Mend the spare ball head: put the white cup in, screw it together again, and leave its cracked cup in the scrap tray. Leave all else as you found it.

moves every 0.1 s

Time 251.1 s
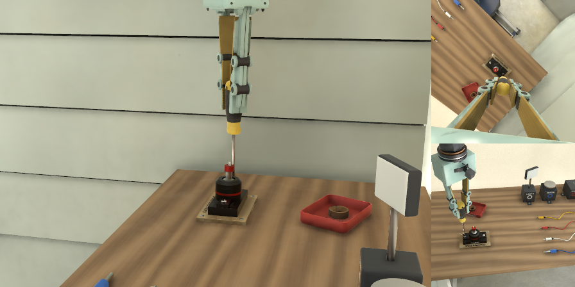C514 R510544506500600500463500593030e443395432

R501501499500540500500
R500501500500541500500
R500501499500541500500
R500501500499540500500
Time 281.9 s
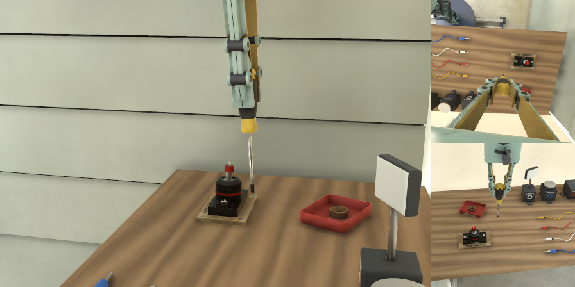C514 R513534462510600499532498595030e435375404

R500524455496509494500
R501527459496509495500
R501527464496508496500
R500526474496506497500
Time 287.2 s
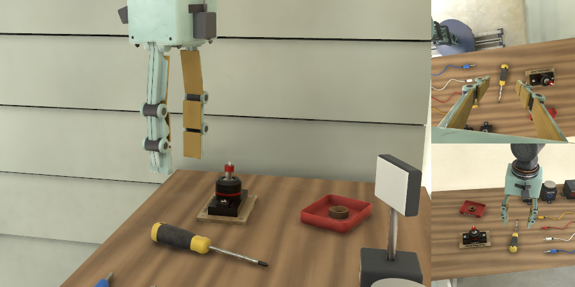C514 R487554453501600501547499588080e433375406

hold
hold
hold
hold
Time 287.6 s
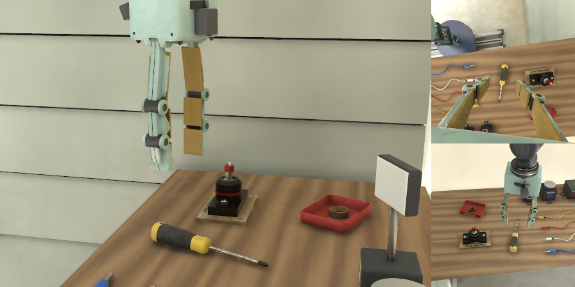C514 R487554454500600500547500588080e433375406

hold
hold
hold
hold
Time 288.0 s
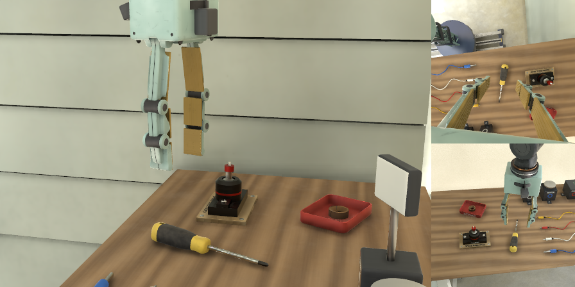C514 R487554454500600500547500588080e433375406

hold
hold
hold
hold
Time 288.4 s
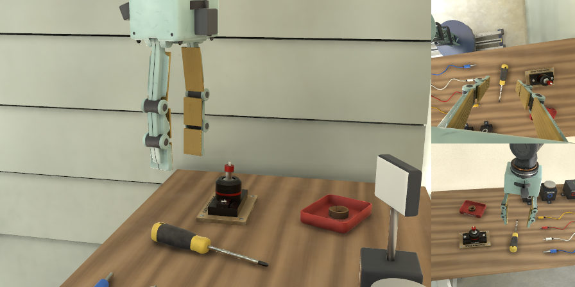C514 R487554454500600500547500588080e433375406

done
